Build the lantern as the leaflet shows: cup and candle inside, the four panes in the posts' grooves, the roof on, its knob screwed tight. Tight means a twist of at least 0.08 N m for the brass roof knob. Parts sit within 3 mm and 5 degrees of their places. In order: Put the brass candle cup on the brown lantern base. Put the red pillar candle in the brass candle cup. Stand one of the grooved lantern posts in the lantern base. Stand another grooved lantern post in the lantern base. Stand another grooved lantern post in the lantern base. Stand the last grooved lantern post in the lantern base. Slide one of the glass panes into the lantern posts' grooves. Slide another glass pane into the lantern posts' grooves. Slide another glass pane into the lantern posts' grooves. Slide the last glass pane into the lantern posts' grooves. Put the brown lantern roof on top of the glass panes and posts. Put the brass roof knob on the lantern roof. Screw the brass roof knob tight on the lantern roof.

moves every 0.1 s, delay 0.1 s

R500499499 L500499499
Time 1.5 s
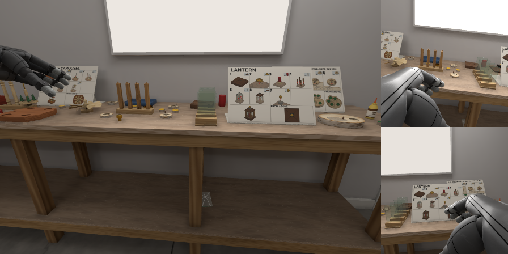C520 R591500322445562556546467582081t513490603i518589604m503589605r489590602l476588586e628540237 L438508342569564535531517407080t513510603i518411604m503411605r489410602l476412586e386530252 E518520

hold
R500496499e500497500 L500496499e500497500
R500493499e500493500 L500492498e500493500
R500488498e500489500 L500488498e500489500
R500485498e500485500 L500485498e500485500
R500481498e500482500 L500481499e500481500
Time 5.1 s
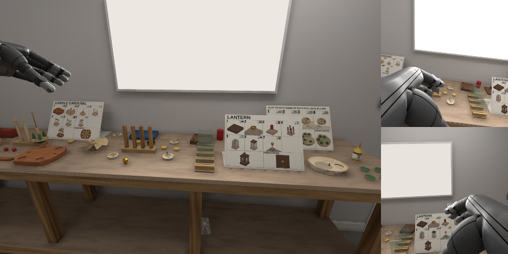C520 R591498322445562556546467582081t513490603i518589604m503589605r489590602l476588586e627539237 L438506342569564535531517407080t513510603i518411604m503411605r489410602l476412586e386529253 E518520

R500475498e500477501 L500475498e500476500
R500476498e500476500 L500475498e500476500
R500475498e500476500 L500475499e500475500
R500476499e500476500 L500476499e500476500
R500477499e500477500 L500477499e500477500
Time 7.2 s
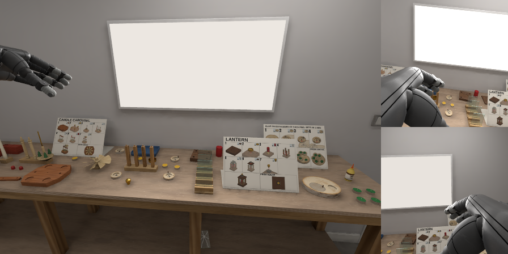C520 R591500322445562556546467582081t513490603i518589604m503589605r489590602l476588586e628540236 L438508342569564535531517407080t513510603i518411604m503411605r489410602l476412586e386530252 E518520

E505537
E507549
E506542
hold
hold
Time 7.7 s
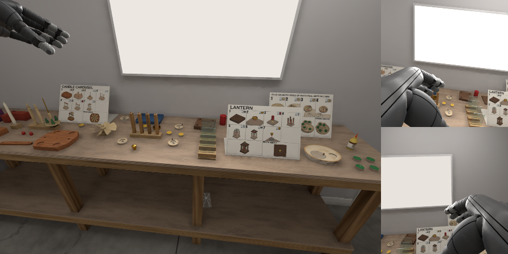C531 R593496321447562557548467581081t513490603i518589604m503589605r489590602l476588586e628536234 L441504345570564533529517406080t513510603i518411604m503411605r489410602l476412586e386527256 E520531

hold
hold
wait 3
L500503502
L503516511498498500500e499504509
L508539525495495500500e498510520
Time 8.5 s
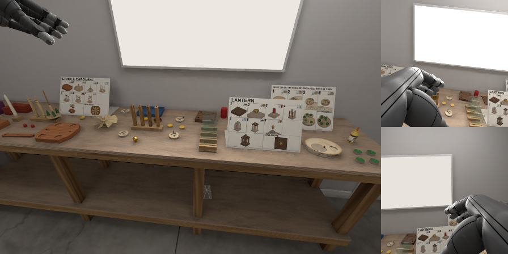C531 R593496321447562558549467581081t513490603i518589604m503589605r489590602l476588586e628536234 L441505346569564533529517406080t513510603i518411604m503411605r489410602l476412586e386527258 E520531

L516564538492492499500e497519531
L527586543492492499500e497528539
L538597538493493498500e498536543
L548599526495496495500e500542542
L553590511497500492500
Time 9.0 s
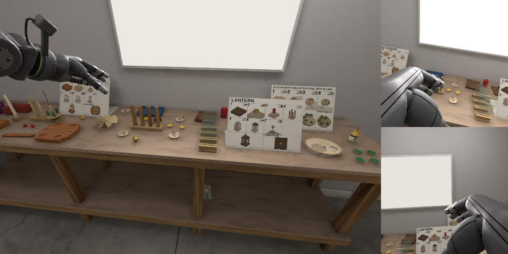C531 R593496321447562557549467581081t513490603i518589604m503589605r489590602l476588586e628536234 L454542363568566532539505408080t513510603i518411604m503410605r489410602l476412586e385540273 E520531

L553574497499503491500
L545554489500504491500
L531533488501503493500
L516516492500502496500
hold
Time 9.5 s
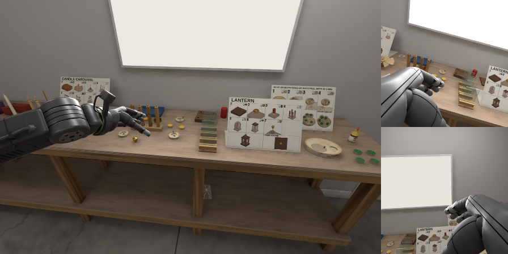C531 R593496320447562558549467581081t513490603i518589604m503589605r489590602l476588586e628536234 L471565362576558529536500407080t513510603i518411604m503410605r489410602l476412586e386553282 E520531

hold
hold
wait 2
L499499497
hold
L499499497
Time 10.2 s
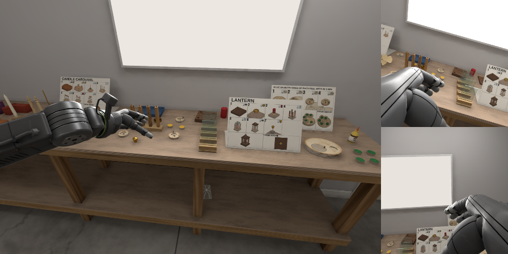C531 R593496320447562557549467581081t513490603i518589604m503589605r489590602l476588586e628536234 L472565361577558529535500406080t513510603i518411604m503410605r489410602l476412586e386553282 E520531

hold
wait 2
Li499500500m500504500r500501500
Li498500500m500524497r500515501l500505502
Li496500500m501545480r500540492l502528506
Li496500500m501545466r502553468l506550491
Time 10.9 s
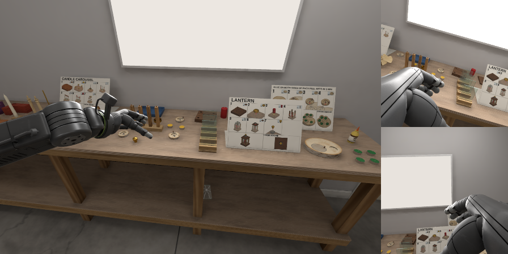C531 R593496320447562557549467581081t513490603i518589604m503589605r489590602l476588586e628536234 L472565361577558529535500406080t513510603i516411604m503425604r489419603l477416587e386553282 E520531

Lm501528462r502539454l506548467
Ll502527462
Ll501506474
Lm501501496l500498491
Lr500500498l501500496
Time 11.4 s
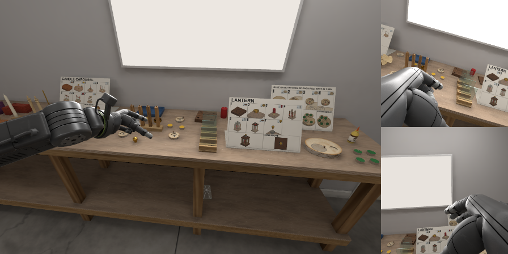C531 R593496320447562557549467581081t513490603i518589604m503589605r489590602l476588586e628536234 L472565361577558529535500406060t513511603i513412604m505463564r491466557l482467553e386553282 E520531

Lm500500499 B501502499
Ll501500499 B502506497
Ll500500499 B503511495
B504516493
B506521491
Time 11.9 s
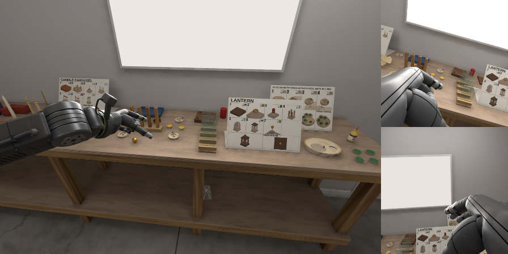C531 R593496321446562558549467581081t513490603i518589604m503589605r489590602l476588586e626536235 L471565361576558529535500406060t513511603i513412604m505463562r491466556l482467551e384553284 E520531

B508526489
B509531487
B510535485
B512538483
B513542481
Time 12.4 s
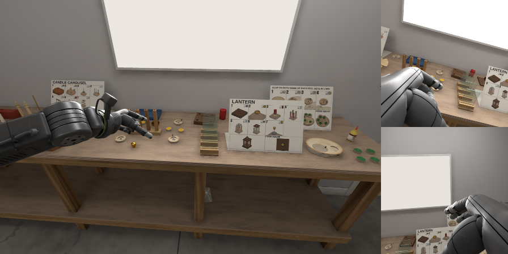C531 R593496321446562557549467581081t513490603i518589604m503589605r489590602l476588586e628536234 L471565361577558529535500406060t513511603i513412604m505463562r491466556l482467550e386553282 E520531

B514546479
B515550478
B517553476
B518556475
B518559474
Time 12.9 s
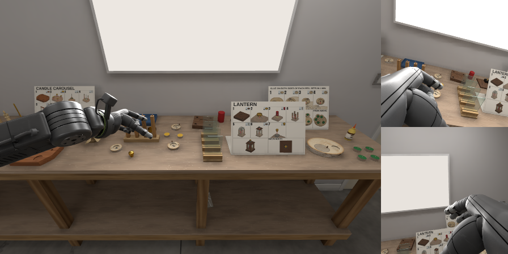C531 R593496321447562558549467581081t513490603i518589604m503589605r489590602l476588586e625536235 L472565361577558529535500406060t513511603i513412604m505463562r491466556l482467550e384553286 E520531

B519561473
B520563472
B520565471
B521566471
B521567470
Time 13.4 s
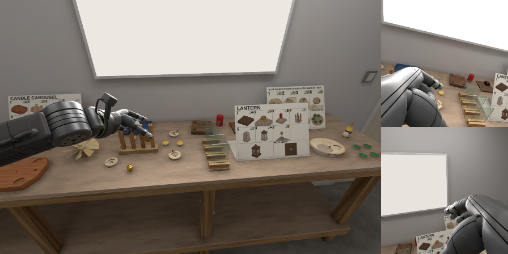C531 R593496321447562558549467581081t513490603i518589604m503589605r489590602l476588586e625536235 L472565361577558529535500406060t513511603i513412604m505463562r491466556l482467550e384553286 E520531

B521568470
B522568470
B522568470
B521568470
B521567470
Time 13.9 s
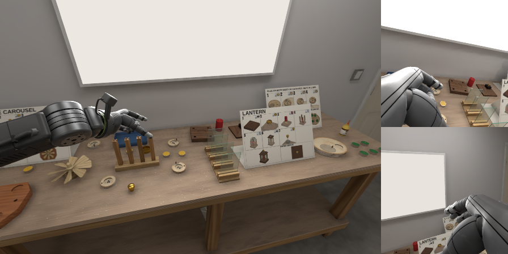C531 R593496321447562557549467581081t513490603i518589604m503589605r489590602l476588586e625536235 L472565361577558529535500406060t513511603i513412604m505463562r491466556l482467550e384553286 E520531

B521565471
B520564471
B519563472
B519561473
B518558475
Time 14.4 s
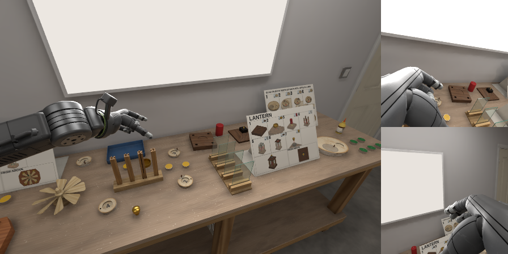C531 R593496320447562557549467581081t513490603i518589604m503589605r489590602l476588586e626536235 L472565361577558529535500406060t513511603i513412604m505463562r491466556l482467550e384553285 E520531

B517555476
B516552477
B515549478
B514545480
B513541481
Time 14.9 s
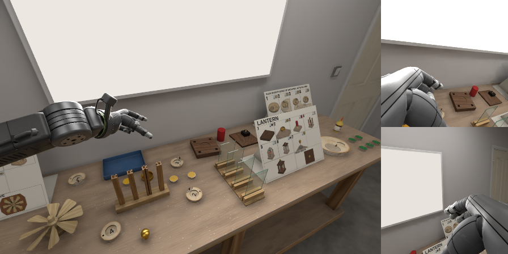C531 R593496320447562557549467581081t513490603i518589604m503589605r489590602l476588586e627536234 L472565361577558529535500406060t513511603i513412604m505463562r491466556l482467550e385553284 E520531

B512537483
B510534485
B509529488
B507524489
B506520491
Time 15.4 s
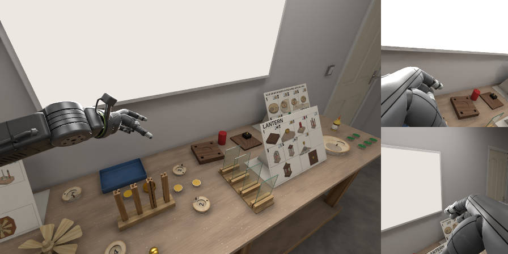C531 R593496320447562557548467581081t513490603i518589604m503589605r489590602l476588586e628536234 L472565361577557529535500406060t513511603i513412604m505463562r491466556l482467550e386552283 E520531

B504515493
B503510496
hold
hold
hold
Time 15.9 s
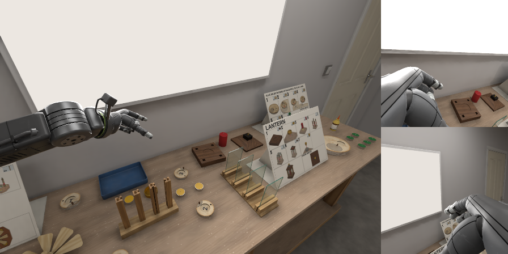C531 R593496320447562557548467581081t513490603i518589604m503589605r489590602l476588586e629536233 L472565361577557529535500406060t513511603i513412604m505463562r491466556l482467550e387552282 E520531

hold
hold
hold
hold
hold
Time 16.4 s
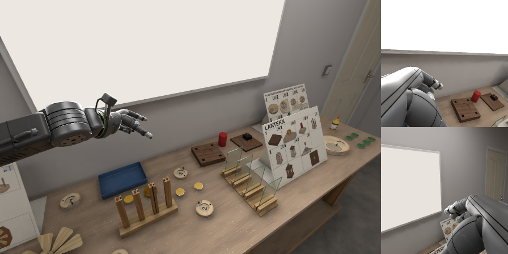C531 R593496320447562557548467581081t513490603i518589604m503589605r489590602l476588586e628536234 L472565361577558529535500406060t513511603i513412604m505463562r491466556l482467550e386553282 E520531

hold
L499501499i500501500
L496512503500502502500t500495501i500505501
L491525507500504503500
L486541512499506505500t500495501
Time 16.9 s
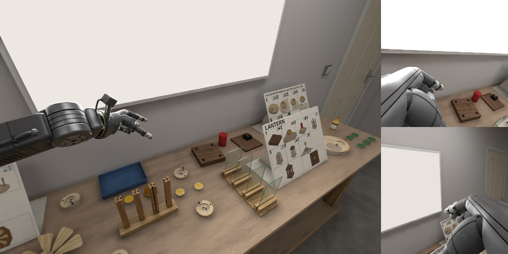C531 R593496320447562558549467581081t513490603i518589604m503589605r489590602l476588586e628536234 L471567362576559528534500406055t513508604i513418606m505463562r491466556l482467550e386551282 E520531

L483550516499507506500t500495501i500499500
L481556518499507507500t500489502i500505501m500500498r500500498l501500498
L481558518499507507500t500498500i500496499m501500500r501500500l501500500
L480558518499507508500t500493501i500503501m500500499r500500499l500500499
L481558518499508508500t500489501i500509501m500500497r500500498l500500498
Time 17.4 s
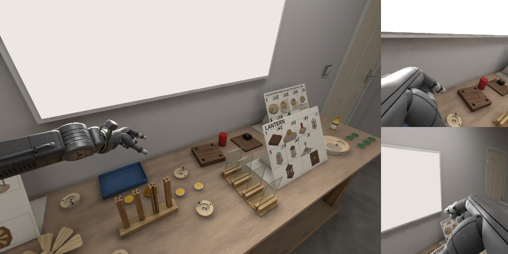C531 R593496320447562557549467581081t513490603i518589604m503589605r489590602l476588586e628536234 L464588369574565519525501403044t513499606i513422607m505463561r492466554l482467549e386554282 E520531

L481558518499508508500t500504499i500497499m500500501r500500501l500500501
L481558518499507508500t500503499i500496499r500500501l500500501
L481558519499507508500t500510498i500491498
L482558519499507508500
L482557519499508507500
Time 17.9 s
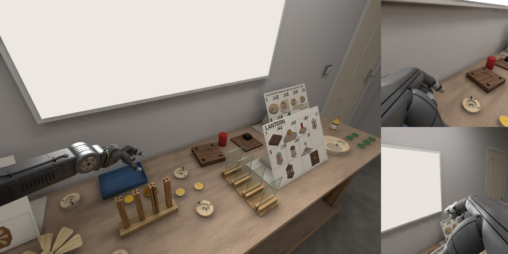C531 R593496320447562557549467581081t513490603i518589604m503589605r489590602l476588586e628536234 L454617378566574508511501401047t513501605i513419606m505463562r492466555l482467550e391574288 E520531

L482558518499508508500t500502500
L484557517499507507500
L488555515500506507500
L498546510500505505500
L505534505
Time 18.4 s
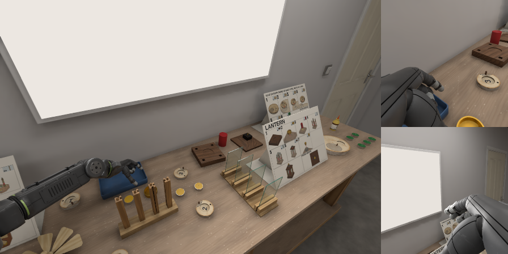C531 R593496320447562557549467581081t513490603i518589604m503589605r489590602l476588586e628536234 L447641385560580500500500400051t513504604i513417606m505463562r492466555l482467550e399589292 E520531

L507519501500501502500
hold
L501501499
hold
hold
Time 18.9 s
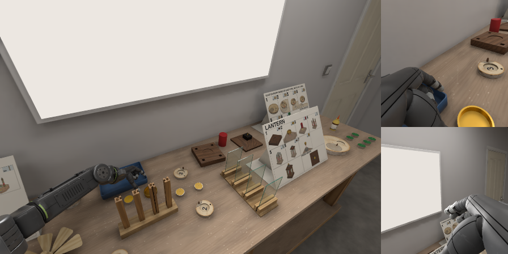C531 R593496320447562558549467581081t513490603i518589604m503589605r489590602l476588586e628536234 L449651387557582499498500400051t513504604i513417606m505463562r492466555l482467550e405595294 E520531

hold
hold
hold
L500499500
hold
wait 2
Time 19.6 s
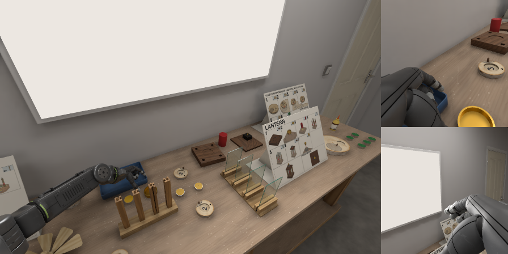C531 R593496320447562557549467581081t513490603i518589604m503589605r489590602l476588586e628536234 L449651387557582499498500400051t513504604i513417606m505463562r492466555l482467550e405595295 E520531

L508504493
L515510488
L519516487
L518518490
L517520494
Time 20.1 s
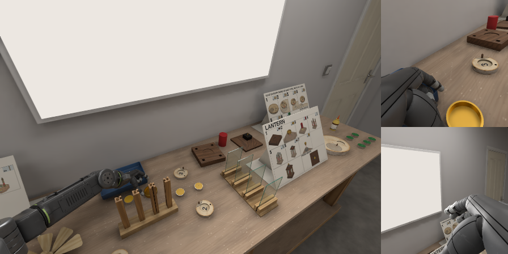C531 R593496320447562557549467581081t513490603i518589604m503589605r489590602l476588586e628536234 L455656384557582499498500400051t513504604i513417606m505463562r492466555l482467550e406597294 E520531

L514518497
L509512498
hold
hold
hold
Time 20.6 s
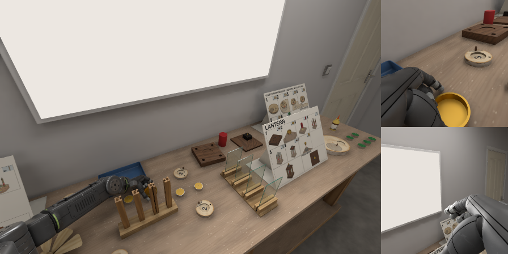C531 R593496320447562557549467581081t513490603i518589604m503589605r489590602l476588586e628536234 L458661383557582499498500400051t513504604i513417606m505463562r492466555l482467550e409601294 E520531

L500499499t500497500i500502500
Lt500495500i500504500
Lt500495500i500504500
Lt500495500i500504500
Lt500495500i500504500
Li500504500
Lt500496500i500504500
Lt500501500i500504500
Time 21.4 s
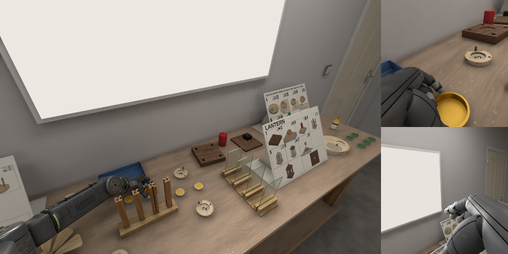C531 R593496320447562557549467581081t513490603i518589604m503589605r489590602l476588586e628536234 L458661383557582499498500400038t513495605i513426606m505463562r492466555l482467550e409601294 E520531

Lt500502500i500504500
Lt500499500i499500500
Lt500493500i500505500m500500499l501500499
Lt500486500i500511500m500500497r500500498l501500498
Lt501484499i501515499
Lm500500497r500500497l501500498
Lt501485499i501515499m500500497l501500498
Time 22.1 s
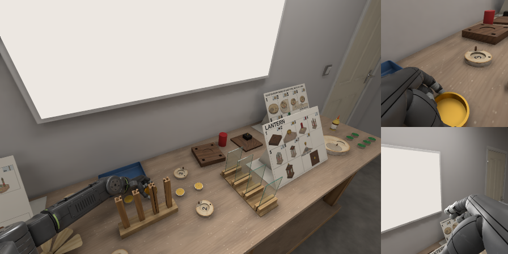C531 R593496320447562557549467581081t513490603i518589604m503589605r489590602l476588586e628536234 L458661383557582499498500400035t513494605i513429606m506463559r492466553l483467548e409601294 E520531

Lr500500498
Lm500500497r500500498l500500498
hold
L500497499m500500498r500500498l500500498
L500488499m500500498r500500498
L500475499
L500462499
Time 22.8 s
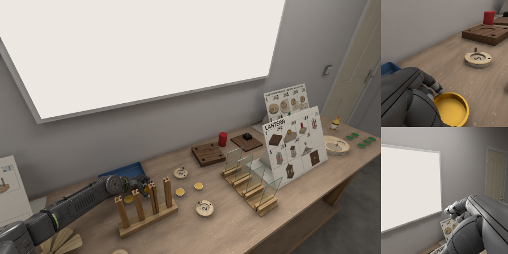C531 R593496320447562557549467581081t513490603i518589604m503589605r489590602l476588586e628536234 L458657383557582499498500400035t513494605i513429606m506463554r492467549l482467544e407599294 E520531

L499454499m500499498r500499499l500499499
L500448498e482472502
L500446499
L500453498500500500500
L500463499r499499499l500499499
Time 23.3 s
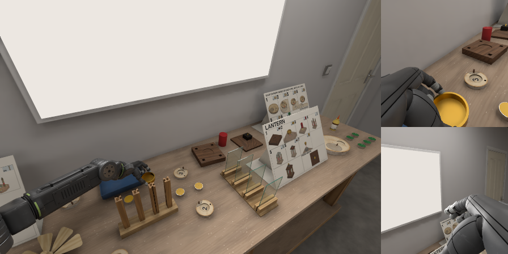C531 R593496320447562557548467581081t513490603i518589604m503589605r489590602l476588586e628536234 L458636383557582499498500400035t513494605i513429606m506462552r492466548l482466544e399587294 E520531

L500478499
hold
hold
hold
Lr500499499
B504496501
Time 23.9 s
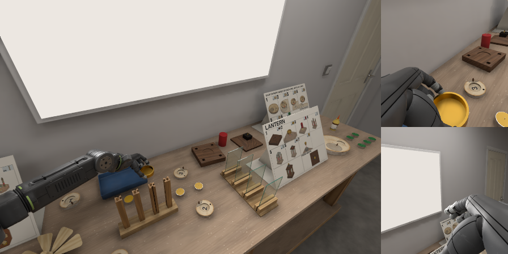C531 R593496320447562557549467581081t513490603i518589604m503589605r489590602l476588586e628536234 L458630383557582499498500400035t513494605i513429606m506462552r491465547l482465543e398585294 E520531

B510489504
B518481507
L505499500 B525473510
B532466512
B537461514
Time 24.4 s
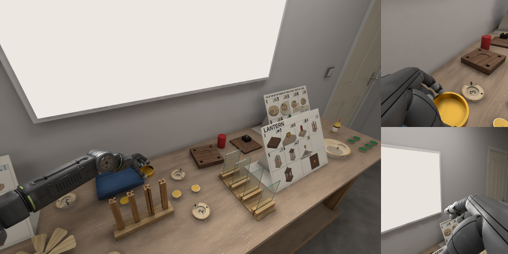C531 R594496321447562558548467581081t513490603i518589604m503589605r489590602l476588586e632536236 L459630384558582499498500400035t513494605i513429606m506462552r491464547l482465543e402585295 E520531

B541457515
B544454517
B546452518
B546451518
B545452517
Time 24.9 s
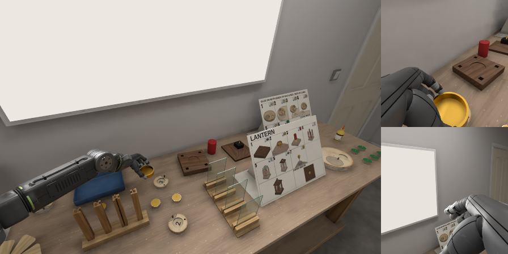C531 R593496321447562557548467581081t513490603i518589604m503589605r489590602l476588586e632536236 L458631384557582499498500400035t513494605i513429606m506462552r491464547l482465543e402585295 E520531

B544454516
B541458515
B536462514
B530468512
B524475509
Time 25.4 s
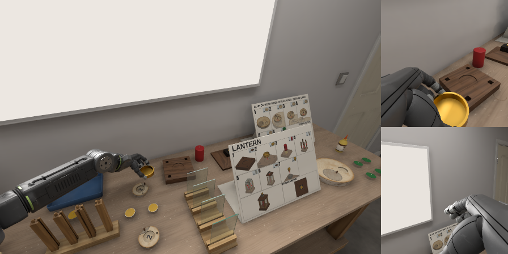C531 R593496320446562557549467581081t513490603i518589604m503589605r489590602l476588586e627536233 L458630383557582499498500400035t513494605i513429606m506462552r491464547l482465543e397585293 E520531

B517482506
B509490504
hold
hold
hold
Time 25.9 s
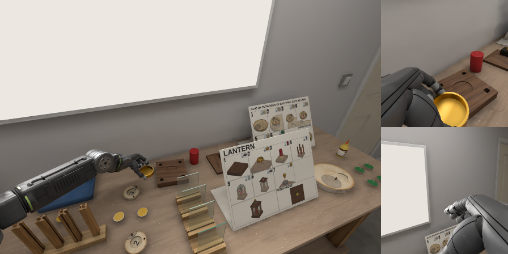C531 R593496320446562557548467581081t513490603i518589604m503589605r489590602l476588586e627536233 L458630383557582499498500400035t513494605i513429606m506462552r491464547l482465543e397584293 E520531

hold
hold
hold
hold
hold
